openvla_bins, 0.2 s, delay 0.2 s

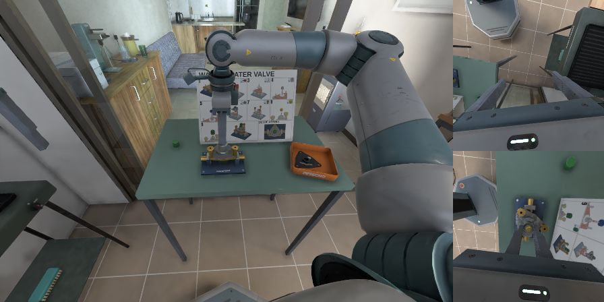R -13 -49 548, 0 73 68, 0 -68 73, 28. L -476 1 339, 0 74 68, -93 25 -28, 128. Camera 467, 0 -74 -68

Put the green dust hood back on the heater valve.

100 123 142 128 128 128 92 128 128 128 128 128 128 255
